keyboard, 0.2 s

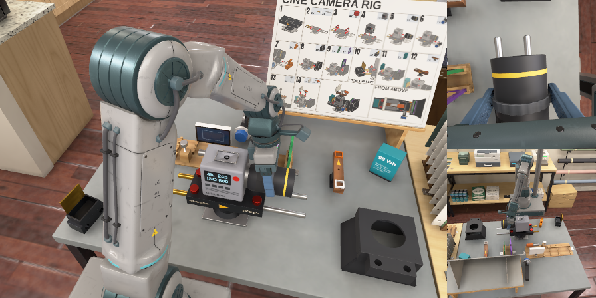R 109 636 522, 17 97 -18, -23 -14 -96, 78. Base. Camera 795, -2 71 71, 100 2 0

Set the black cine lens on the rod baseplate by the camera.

> k6 j1 x10
